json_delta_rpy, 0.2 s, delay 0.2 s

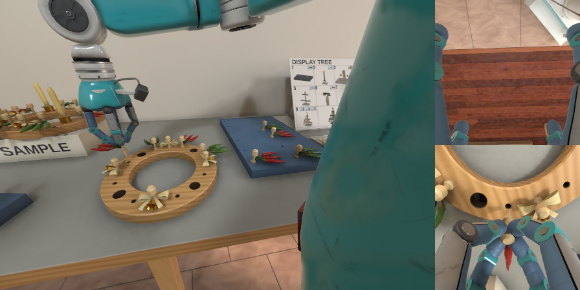R 494 -176 88, 1 0 -100, 36 93 0, 9, tips 0 -10 123, 10 0 123, 0 11 123, -11 0 123. L 304 347 338, 0 0 -100, 0 -100 0, 126, tips 0 73 123, 73 0 123, 0 -73 123, -73 0 123. Base. Head -53 29. Camera 132 -72 237, 53 -70 -48, -80 -61 0

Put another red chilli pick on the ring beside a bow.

{"right": {"position": {"x": -0.4, "y": -0.4, "z": -7.0}, "grip": 0.00}}
